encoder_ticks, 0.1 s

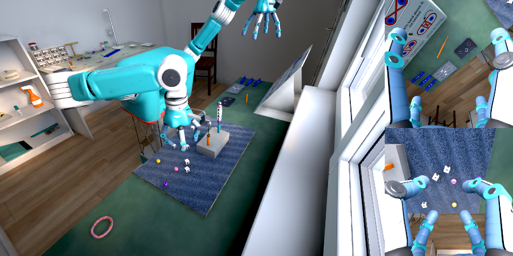R joints 119 85 -90 94 -67 97 -12, 489 -379 156, 0 1 -100, -69 -72 -1, 60, tips 0 -42 124, 33 0 124, 0 32 124, -31 0 124. L joints 149 35 -117 35 -37 116 -62, 521 162 368, 0 0 -100, 0 -100 0, 126, tips 0 73 123, 73 0 123, 0 -73 123, -73 0 123. Torso joints 202. Base. Camera 767 -692 514, -48 64 -60, 82 57 -5
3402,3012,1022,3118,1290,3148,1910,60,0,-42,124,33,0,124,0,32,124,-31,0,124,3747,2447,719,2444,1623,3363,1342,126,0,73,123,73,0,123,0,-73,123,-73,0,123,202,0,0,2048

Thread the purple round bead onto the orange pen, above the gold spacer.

3348,3070,1011,3142,1262,3106,1861,38,0,-30,124,20,0,124,0,19,124,-19,0,123,3747,2447,719,2444,1623,3363,1342,126,0,73,123,73,0,123,0,-73,123,-73,0,123,202,0,0,2048
